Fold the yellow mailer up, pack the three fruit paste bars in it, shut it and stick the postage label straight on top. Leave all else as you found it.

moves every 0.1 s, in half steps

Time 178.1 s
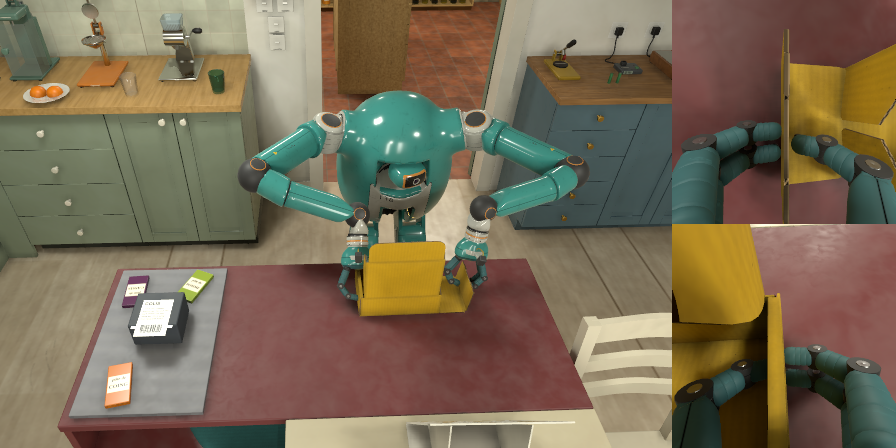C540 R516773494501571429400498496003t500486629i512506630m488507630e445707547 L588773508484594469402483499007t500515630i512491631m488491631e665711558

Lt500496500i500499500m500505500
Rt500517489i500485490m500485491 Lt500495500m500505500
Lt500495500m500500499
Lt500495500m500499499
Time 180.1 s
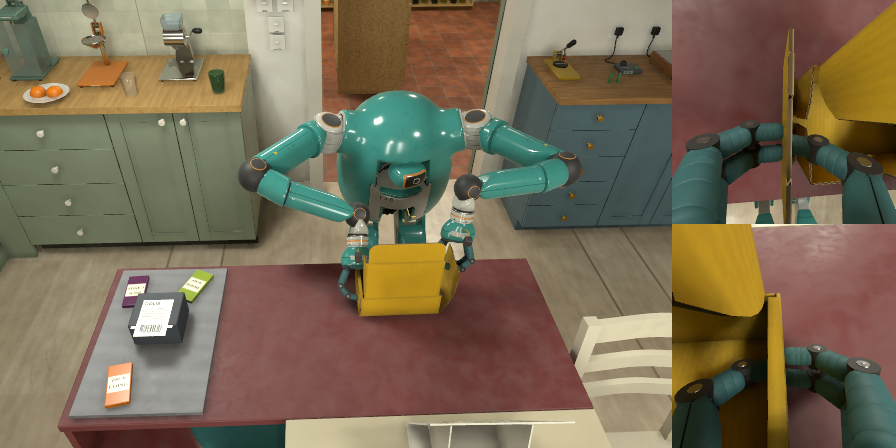C540 R516773494501571429400498497003t500486629i512506630m488507630e445707547 L576755507488594468401486498000t500508629i512493630m488493631e655704551

L462498496
L465502497
L468504497501500499500
L479508497
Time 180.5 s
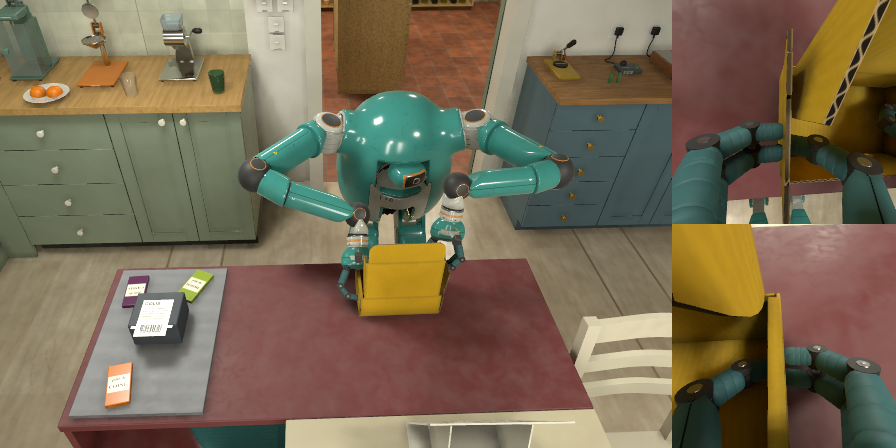C540 R516773494501571429400498497003t500486629i512506630m488507630e445707547 L569754507488594468401487497000t500508629i512493630m488493631e648703547

L490508498
hold
hold
L496510498500502503500t500491494i500508496m500511494
L495512497501502504500t500498499i500502499m500502499
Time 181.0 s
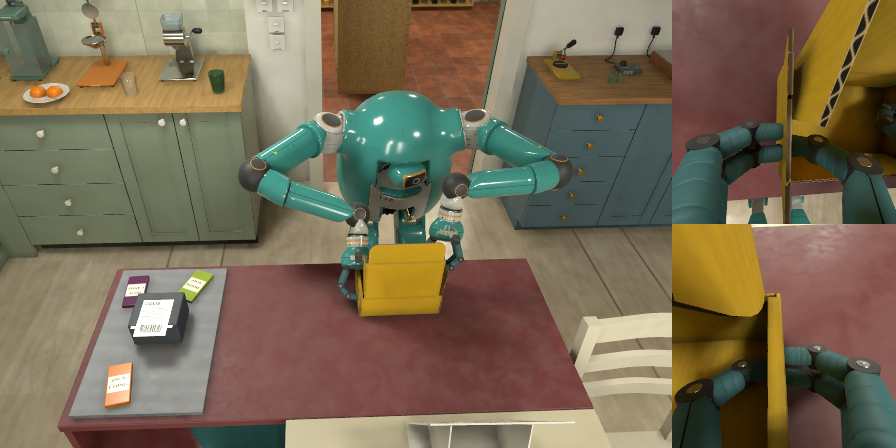C540 R516773494501571429400498497003t500486629i512506630m488507630e445707547 L569754507488594468401486498000t500508629i512493630m488493631e648703547

L495518497504502507500t500501500i500499500m500499500
L495524497504504510500t500503500i500497500m500498500
L495522497502504511500t500504500i500496500m500497500
L495512497501504513500t500506500i500494500m500493500
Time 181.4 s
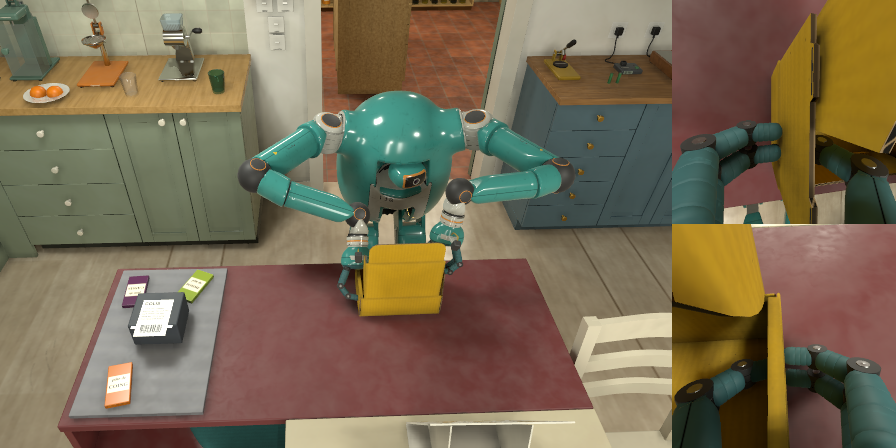C540 R516773494501571429400498497003t500486629i512506630m488507630e445707547 L568757506482594470402480499004t500511629i512490630m488490631e650707548

L495508497501504516500t500514502i500486501m500484500
L496504498500506518500t500520501i500480501m500476498
L496502498500506521500t500520506i500470512m500465508e527510516
L496502498501506523500t500522514i500465516m500474514
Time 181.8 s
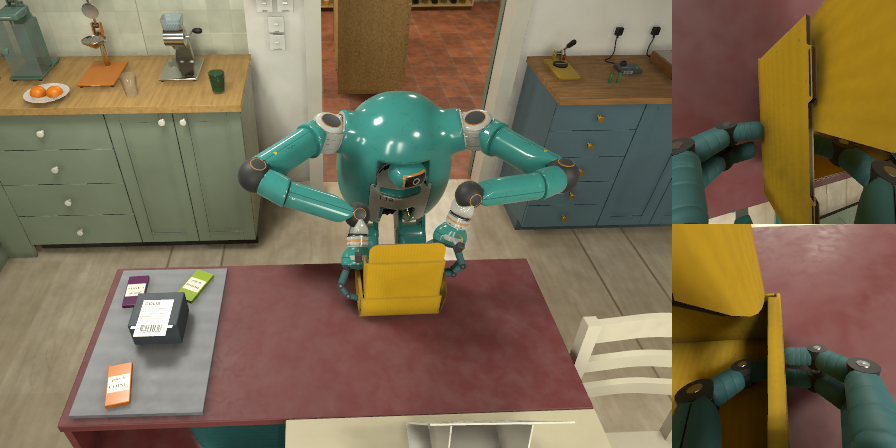C540 R516773494501570429400498497003t500486630i512506630m488506630e445707547 L566756506466590471406466504049t500533633i512472633m488460636e655709551

L497506497503506524500t500517514i500467516m500489512
R501512499 L499516496504508526500i500467512m500499507
L498526494503508527500i500468508m500501504
L498530491504508529500i500468506
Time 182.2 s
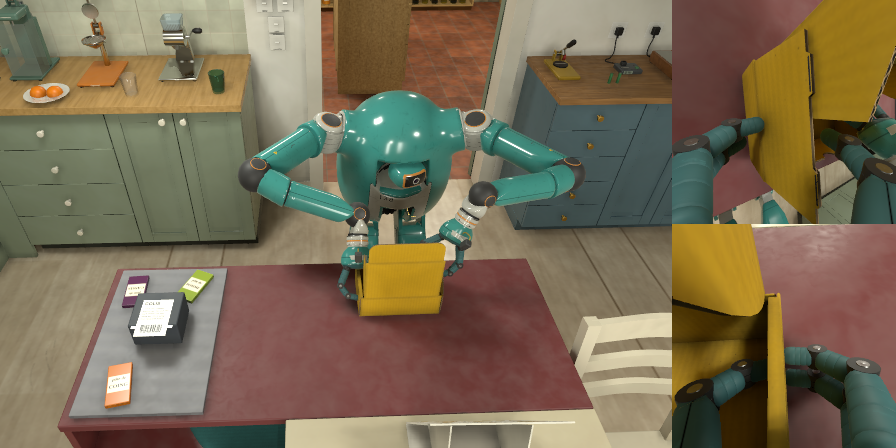C540 R516773494501570429400498497003t500486630i512506630m488506630e445708547 L565753507451583472413451508067t500547645i512473642m488453645e661712555

L499530493505510530500i500463504m500500501
L499530493505510530500i500459503
L496526493504508529500t500501500i500457502
L495524491504508529500i500455501
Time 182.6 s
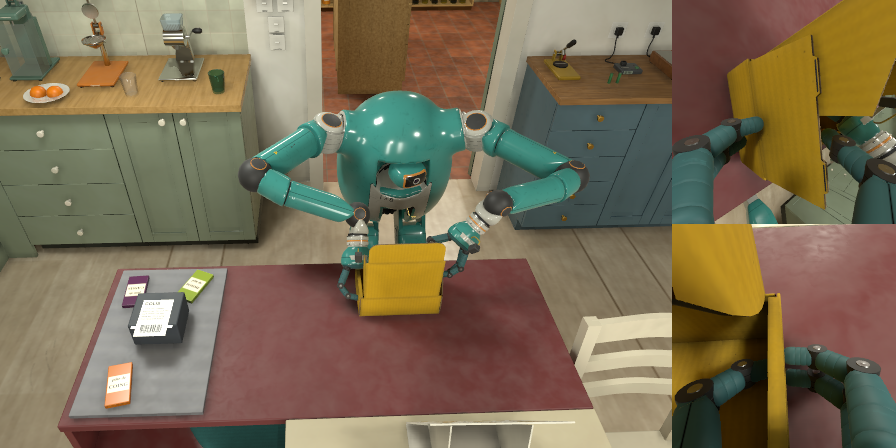C540 R516773494501570429400498497003t500486630i512506630m488507630e445708547 L566751508433570476426433513068t500547646i512471643m488453646e667718561

L496522493504510531500i500453500
L500522494505510533500i500453498
L500520494505510536500i500453497
L502518493505510536500i500453496
